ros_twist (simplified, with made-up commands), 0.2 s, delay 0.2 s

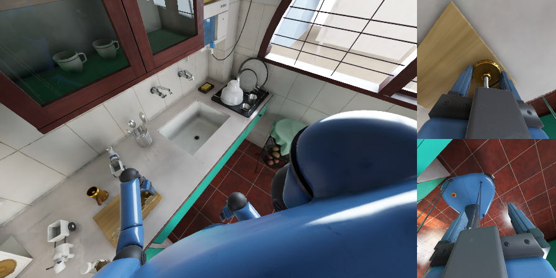R 173 -211 852, 0 0 -100, 0 -100 0, 94. L 496 144 847, 0 -1 -100, -44 -90 1, 63. Base. Camera 93 -36 1703, 53 -29 -80, -48 -88 0

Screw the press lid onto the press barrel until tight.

right_twist: {linear: {x: 0.000, y: 0.000, z: 0.000}, angular: {x: 0.00, y: 0.00, z: 0.00}}
right_gripper: {position: 0.094}
left_twist: {linear: {x: 0.010, y: 0.019, z: 0.143}, angular: {x: 0.00, y: -0.03, z: 0.74}}
left_gripper: {position: 0.052}
cmd_vel: {linear: {x: 0.000, y: 0.000}, angular: {z: 0.00}}
